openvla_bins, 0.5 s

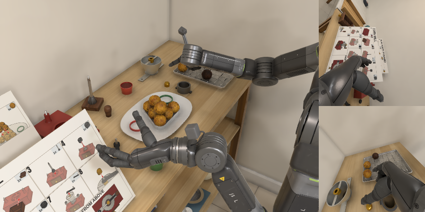R 94 -187 1345, -51 18 84, 80 -25 54, 62, tips 15 -6 125, 15 99 126, 6 43 74, -10 40 66, -22 39 60. L -96 62 749, -70 -53 47, 69 -68 26, 96, tips 15 12 123, 21 -106 124, 4 -106 125, -13 -107 122, -28 -104 102. Base. Camera 772, -1 -80 -61

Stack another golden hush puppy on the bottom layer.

142 113 180 130 145 140 165 128 128 128 128 128 128 128 128 128 128 128 128 128 128 128 128 128 128 128 128 128 255 128 128 128 128 128 128 128 128 128 128 128 128 128 128 128 128 128 128
